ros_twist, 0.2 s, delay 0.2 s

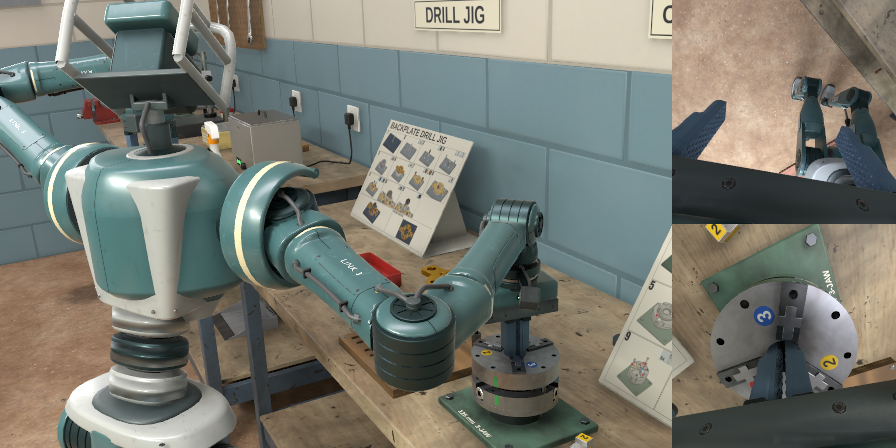R 218 -493 101, 2 0 -100, -76 65 -1, 5. L 270 317 312, 0 0 -100, 0 -100 0, 110. Base. Camera -676 -871 628, 75 58 -31, 59 -80 -7

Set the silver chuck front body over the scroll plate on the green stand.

right_twist: {linear: {x: 0.001, y: 0.000, z: -0.008}, angular: {x: 0.00, y: 0.00, z: 0.00}}
right_gripper: {position: 0.018}
left_twist: {linear: {x: 0.000, y: 0.000, z: 0.000}, angular: {x: 0.00, y: 0.00, z: 0.00}}
left_gripper: {position: 0.110}
cmd_vel: {linear: {x: 0.000, y: 0.000}, angular: {z: 0.00}}
